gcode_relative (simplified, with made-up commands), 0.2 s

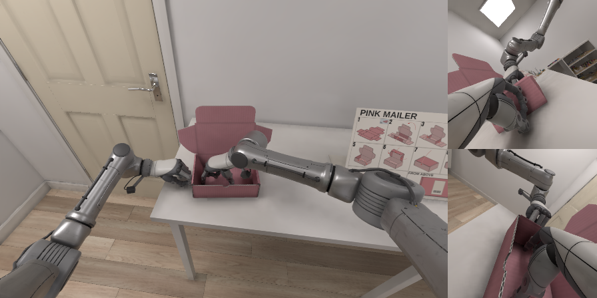R 627 106 18, 1 4 -100, 9 100 4, 67, tips 9 -10 133, 16 101 137, 7 47 80, -11 44 71. L 619 208 15, 12 -61 -79, -15 77 -62, 0, tips 20 -48 119, 27 -57 120, 7 -49 68, -11 -47 60. Base. Camera 137 13 645, 73 10 -67, 13 -99 0

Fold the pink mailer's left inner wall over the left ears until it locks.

T1 G91 G1 X0.0 Y0.0 Z0.0 A0.0 B0.0 C0.0 S68.7
T1 M100 (index) -0.5 1.0 -0.9
T2 M100 (thumb) 1.4 -4.1 -1.8
T2 M100 (index) 1.6 4.1 -2.6
